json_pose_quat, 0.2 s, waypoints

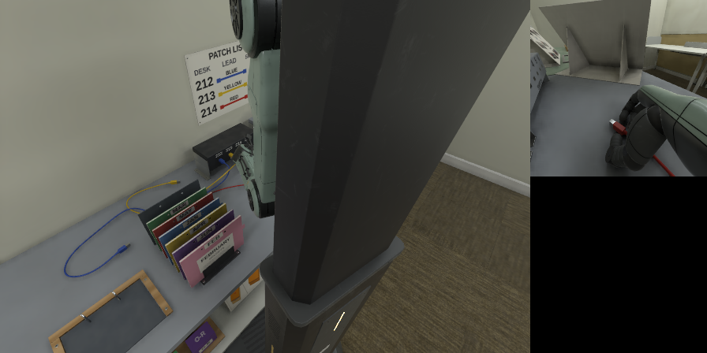R 477 -286 800, 47 -34 -81, -53 -84 4, 18, tips 22 30 128, 23 82 130, 8 52 89, -14 48 80. Base. Camera -260 237 1552, 63 -39 -67, -53 -85 0
{"arm": {"position": [0.477, -0.286, 0.800], "rotation": [0.104, 0.916, -0.259, 0.287], "gripper": 0.018, "thumb": [0.022, 0.030, 0.128], "index": [0.023, 0.082, 0.130], "middle": [0.008, 0.052, 0.089], "ring": [-0.014, 0.048, 0.080]}, "base": [0.000, 0.000, 0.000]}

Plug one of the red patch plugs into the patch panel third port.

{"arm": {"position": [0.477, -0.286, 0.795], "rotation": [0.102, 0.914, -0.260, 0.293], "gripper": 0.012, "thumb": [0.022, 0.034, 0.128], "index": [0.024, 0.077, 0.130], "middle": [0.007, 0.052, 0.088], "ring": [-0.013, 0.049, 0.080]}}
